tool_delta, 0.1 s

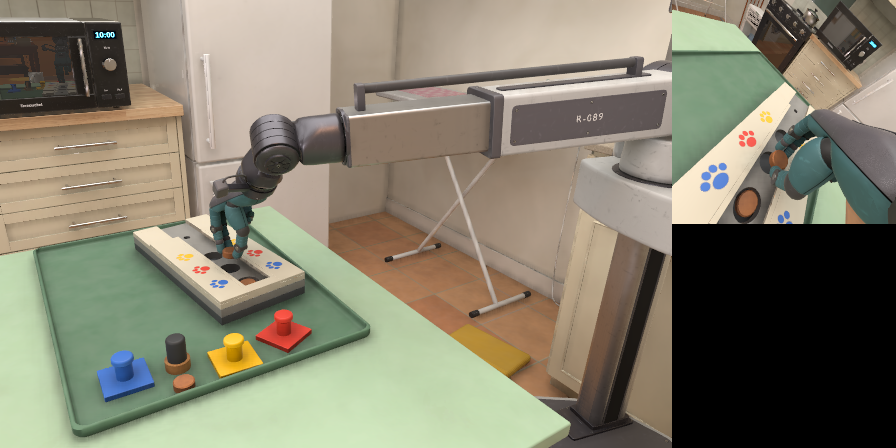R -173 393 828, 0 100 -1, -68 1 73, 22, tips 15 30 121, 23 67 123, 7 66 123, -8 29 64, -17 31 56. Camera 470, 1 38 92, 100 -2 0

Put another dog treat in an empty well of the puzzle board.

R501506503499499506485t500507498i499497500m500495498r499500499l500500501
